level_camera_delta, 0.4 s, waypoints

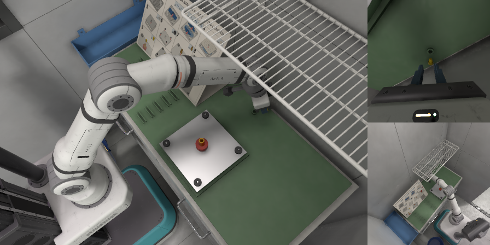R 205 799 457, 32 95 3, -10 0 100, 27. Base. Camera 868, -8 89 45, 100 9 0

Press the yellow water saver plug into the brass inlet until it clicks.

R510504506500497497500 B500500500
